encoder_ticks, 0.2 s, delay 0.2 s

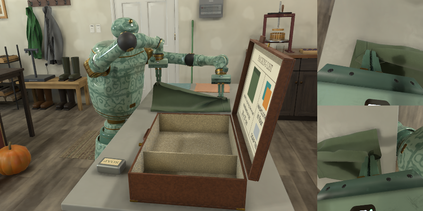R joints 133 10 -95 113 146 -95 11, 364 18 186, 0 0 -100, -89 -45 0, 4. L joints 96 31 -76 62 -109 85 -61, 698 173 92, 21 -44 -87, -90 -44 0, 4. Torso joints 207. Base. Camera 1281 -1295 546, -55 78 -31, 82 57 -4
3567,2161,965,3333,3705,963,2173,4,3142,2406,1188,2757,811,3017,1349,4,207,0,0,2048

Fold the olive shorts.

3567,2160,965,3332,3706,963,2173,1,3142,2407,1188,2757,810,3016,1350,2,207,-37,79,2049
